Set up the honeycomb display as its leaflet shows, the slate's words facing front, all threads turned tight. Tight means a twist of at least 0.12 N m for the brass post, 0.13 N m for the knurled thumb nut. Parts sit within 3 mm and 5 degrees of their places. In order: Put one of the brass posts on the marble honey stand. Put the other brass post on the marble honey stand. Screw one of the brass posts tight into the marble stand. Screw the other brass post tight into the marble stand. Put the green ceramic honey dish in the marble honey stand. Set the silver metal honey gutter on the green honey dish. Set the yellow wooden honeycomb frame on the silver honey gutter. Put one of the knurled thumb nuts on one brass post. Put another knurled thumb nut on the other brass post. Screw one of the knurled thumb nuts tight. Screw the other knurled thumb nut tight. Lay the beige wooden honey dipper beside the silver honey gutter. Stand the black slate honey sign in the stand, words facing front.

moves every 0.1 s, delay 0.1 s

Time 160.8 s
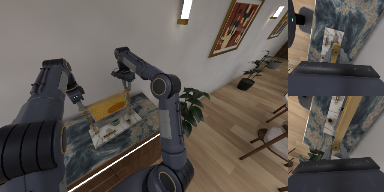C540 R471604388500600500415500553027e520556326 L413604343500600500434500575026e445553271

R499499496500554500500 L501499499500555500500e490500499
R499499496500555500500 L501499499500556499500
R499499497500554501500 L501499499500554499500
R499499497500555501500 L501499498500555500500
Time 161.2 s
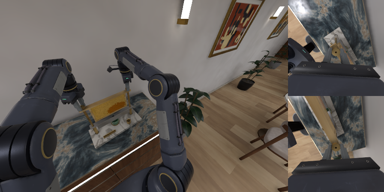C540 R471603387501600500480500598027e517554324 L413604343500600500510500600026e440552269

R499499497500555500500 L500499498500556500500e491500499
R499499497500550500500 L500499498500551499500
R499499498500532501500 L500499498500532500500
R499499498500511500500 L500499498500511500500
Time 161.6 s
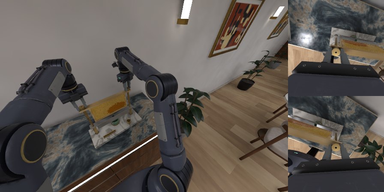C540 R471603387501600500548500588027e515554322 L413604343500600500573500569026e435551268

hold
hold
R499499498500500500510 L500499498500500500510
R499499498500500500508 L500499498500500500509
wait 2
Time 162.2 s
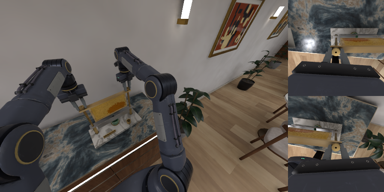C540 R471603387501600500564500577027e514554322 L413604343500600500584500554026e435551268

hold
hold
R501499499500496500500 L500500499500496500500
R501499499500477500500 L500500499500478500500
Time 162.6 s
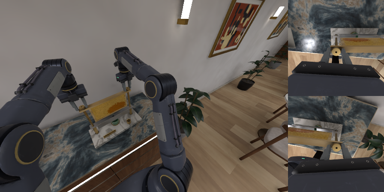C540 R470603387500600500564500577035e514554322 L413603343500600500584500554035e435551268

R501500498500457500500 L500499499500458500500
R501500498500448501500 L501499499500447500500e511502506
R500499499500446501500 L501499498500445500500
R500498499500446500500e506505508 L501500498500446500500
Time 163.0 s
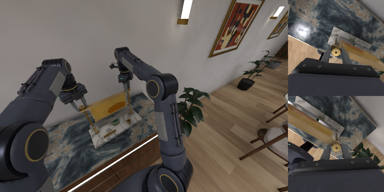C540 R471604387500600500517500599035e516554323 L413604343500600500546500589035e438552269

R500499498500444500500 L500500498500445500500
R500500498500445500500 L500499499500445500500e512504507
R500499499500445500500 L500499499500445500500
R500499499500445500500 L500499499500445500500
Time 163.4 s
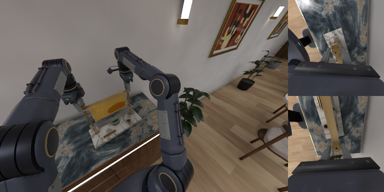C540 R471604387500600500441500581035e519555325 L413604343500600500469500595035e442553270

R500499499500445500500 L500500498500445500500
R500499498500445500500 L500499498500445501500e511506507
R501499498500445500500 L500499498500445500500
R501500498500445500500 L501500499500445500500
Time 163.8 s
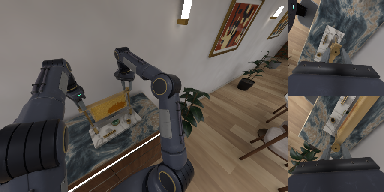C540 R471604387500600500401500513035e521556327 L413604343500600500410500543035e447554272

R500499498500446500500 L500500499500446500500e510507508
R500499499500446500500 L500499498500446500500
R500499499500445500500 L500499498501445500500
R500500499501445500500 L500500498500445500500
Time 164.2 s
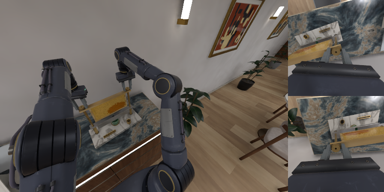C540 R471604387500600500416500446035e523557329 L413604343500600500403500474035e451556275

R499499498500445500500 L500500499500446500500e508510510
R500499498500445500500 L499499499500445500500
R500500498500445500500 L500499499500445500500
R500499498500446500500e504506508 L500499498500446500500e507508508
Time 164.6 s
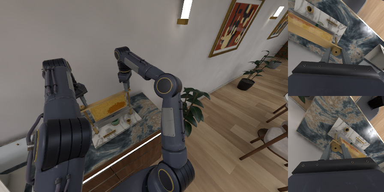C540 R471603387500600500492500400035e524559331 L413604343500600500461500408035e454559278

R500499498500446500500 L500500498500446500500
R500499499501445500500 L500500498500445500500
R500499498501445500500 L500500498501445500500e506510508
R500499498500446500500 L500499498501446501500
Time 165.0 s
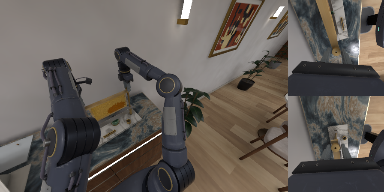C540 R471604387500600500566500425035e526561333 L413604343500600499540499408035e457562280

R500499499500450500500 L500499499500450500500
R499499499500467500500 L500499499500467500500
L499500498
R500500498500498500500 L500500498500498500500
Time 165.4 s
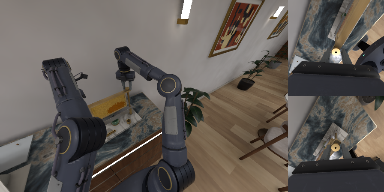C540 R471603387500600500598500482035e527562335 L413603343500600500588500453035e459565283

R500499498
hold
R499499498500500500482 L499499498500501500482
hold
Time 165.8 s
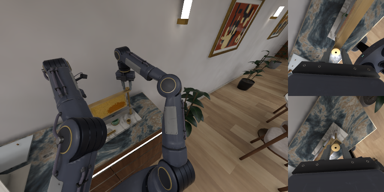C540 R471603387500600500599500484035e527562335 L413604343500600500589500455035e459565283

hold
hold
hold
hold
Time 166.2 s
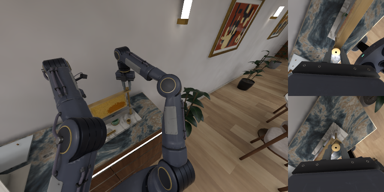C540 R470603387500600500599500484027e527562335 L413603343500600499589500454026e459565283

R500499499501504500500 L500500499501503500500
R500499499501523500500 L500500499501522500500
R500499498500543500500 L500500499500543500500e496496497
R500499498500553500500 L500500499500553500500
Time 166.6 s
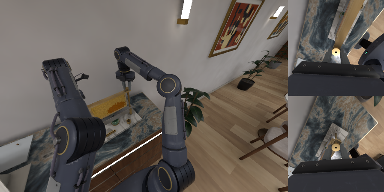C540 R470603387500600500596500471027e526562335 L413603343500600500582500443026e459564282

R501499498500555500500 L500500498500555500500
R501499498500555500500 L500500498500555500500e493494495
R501499498500555499500 L500500498500555499500
R501499498500555499500 L500500499500555499500
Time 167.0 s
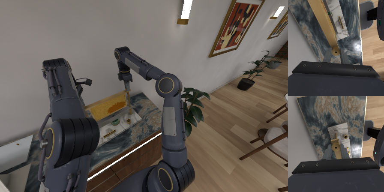C540 R470603387500600500538500407027e525560332 L413603343500600500508500400026e457561279

R501499498500555499500 L500500499500555500500e491494496
R501499497500554500500 L500500499500554500500
R502499497500554500500e498498498 L500500499500554500500
R501499497500554499500 L500500499500554500500
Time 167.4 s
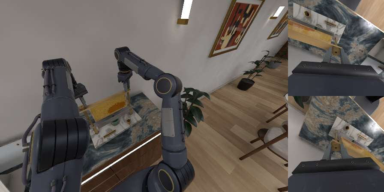C540 R470604387499600500460500408027e523558330 L413604343500600500434500425026e454558277

R501499496499555499500 L500500499500555500500e491496497
R501499496499555500500 L500500499500555500500
R501499496499554500500 L500500499500555500500
R501499496499555500500 L500500499500555500500e490497497
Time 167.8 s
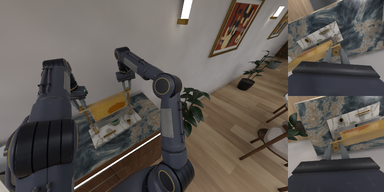C540 R471604388500600501406500465027e522557329 L413604343500600500400500496026e450555274

R500499496499555500500 L500500499500555500500
R500499496499554500500 L500500499500554500500
R500499496499555500500 L500500499500555499500e489498497
R500499496500555500500 L500500499500555499500
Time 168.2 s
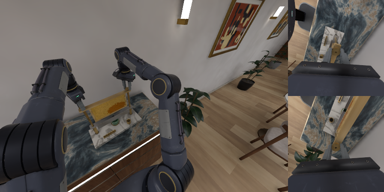C540 R471604388500600500410500544027e520556327 L413604343499600500428500569026e445553272

R500499496500555500500 L500500499500555499500
R499499496500554500500 L500500499500555500500
R499499496500555500500 L500500499500555500500e490500498
R499499496500554500500 L500500499500554500500
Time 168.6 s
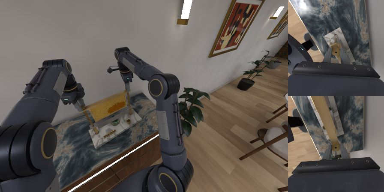C540 R471604387500600500470500595027e517555325 L413604343500600500501500600026e440552270

R499499497500554500500e496500498 L500500499500554500500
R499499497500553500500 L500500499500554500500
R499499497500551500500 L500499499500552500500
R499499498500532500500 L500499498500532500500e496502502
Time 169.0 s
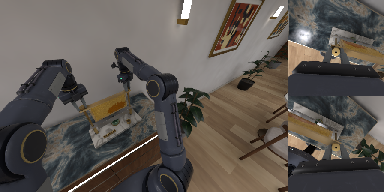C540 R471604387500600500539500592027e516554323 L413604343500600500565500576026e436551268

hold
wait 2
R499499498500500500510 L500499499500500500510
R499499498500500500508 L500499499500500500509
hold
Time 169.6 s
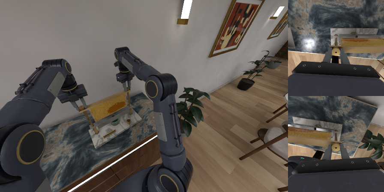C540 R471604387500600500563500578027e514554323 L413604343500600500584500554026e435551268

hold
L500500498
hold
R501500498501488500500 L500499498500488500500
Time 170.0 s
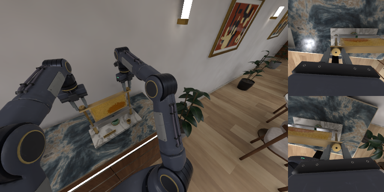C540 R471604387500600500563500578035e514554323 L413604343500600500584500554035e435551268

R501500499500467500500 L500499498500467500500
R501499499500451500500 L501500498500451500500
R501499499500446500500 L501500499500446500500
R501499498500445500500 L500500499500445500500e512503507
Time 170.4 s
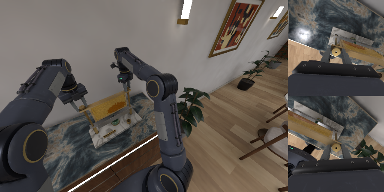C540 R471604387500600500527500596035e516554323 L413604343500600500555500583035e437551268

R500499498500445500500 L500499498500445500500
R500499499500445500500 L501499498500445500500
R500499499500445500500 L500500499500445500500
R500499499500446500500 L500500499500446500500e511505507
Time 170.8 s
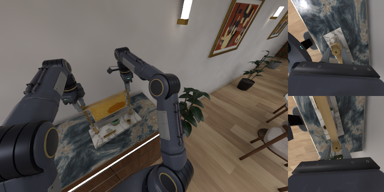C540 R471604387500600500457500590035e518555325 L413604343500600500487500599035e442552270

R500499498500446500500 L500499498500446500500
R500499498500446500500 L501499498500446500500
R500499499500445500500 L499499498500445500500e510506507
R500500499500445500500 L500500499500445500500
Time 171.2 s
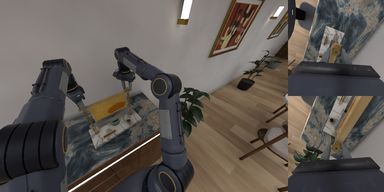C540 R471604387500600500405500532035e520556327 L413604343500600500420500560035e446554272

R501500499500445500500 L500500499500445500500
R500499498500446500500e504507508 L500499498500446500500
R500499498500445499500 L500499498500445500500
R500499498500446499500 L500499499500446500500e510508509
